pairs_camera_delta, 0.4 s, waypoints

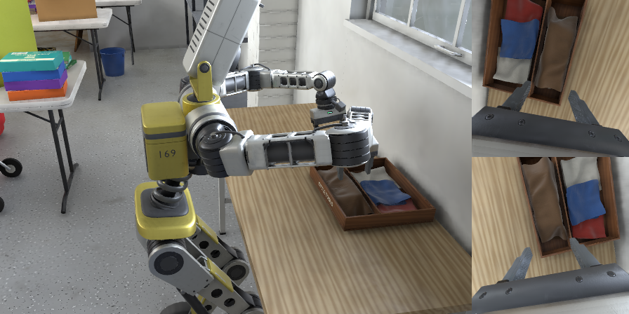R 354 46 1396, 10 73 68, 98 -21 8, 75. L 326 -53 1584, 18 94 29, -98 21 -7, 75. Base. Camera 866, 0 -89 -47

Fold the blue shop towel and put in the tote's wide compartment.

R: position x=-63 y=+11 z=-26 rotation rx=-3.8 ry=-0.9 rz=+2.9 grip=+13 | L: position x=-67 y=-15 z=+23 rotation rx=+0.9 ry=-1.9 rz=+3.5 grip=+13 | base forward=+0 left=+0 turn_left=+0.0
